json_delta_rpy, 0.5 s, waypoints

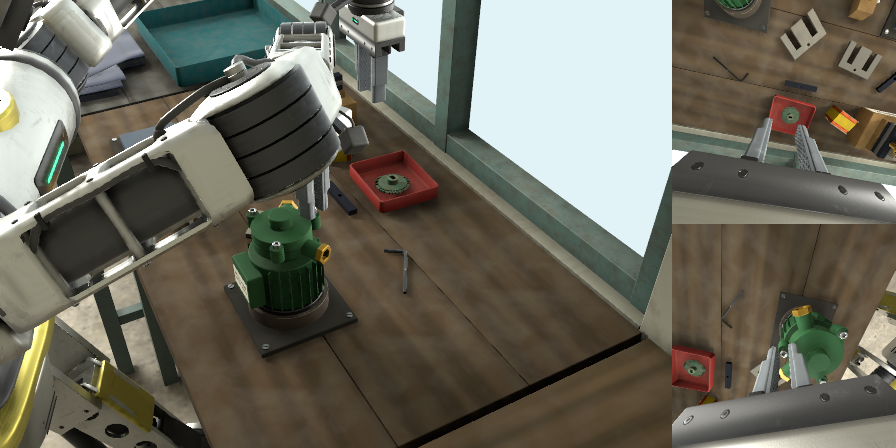R 368 123 159, 0 0 -100, -71 -70 0, 15. L 476 322 216, 0 0 -100, -32 95 0, 34. Base. Camera 326 -605 679, 8 79 -60, 99 -12 -3

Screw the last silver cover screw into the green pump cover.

{"right": {"rotation": {"roll": 0.0, "pitch": -0.4, "yaw": 67.5}}, "left": {"position": {"x": 0.0, "y": 0.0, "z": 0.2}}, "base": {"forward": -0.1, "left": 0.0, "turn_left": 0.0}}
